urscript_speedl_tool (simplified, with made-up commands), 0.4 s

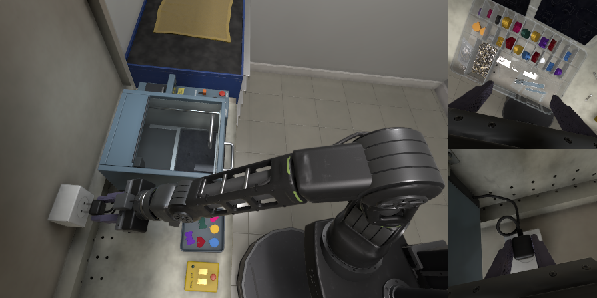R -251 608 137, -84 54 5, -6 0 -100, 35. L -6 578 -356, 0 100 0, -17 0 99, 110. Camera 715, 7 89 46, 100 -8 0

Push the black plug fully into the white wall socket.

right: speedl(in_tool([-0.008, -0.001, 0.011, 0.00, 0.00, 0.00]), a=5)
right: rq_move(255)
left: speedl(in_tool([0.000, 0.000, 0.000, 0.00, 0.00, 0.00]), a=5)
left: rq_move(0)
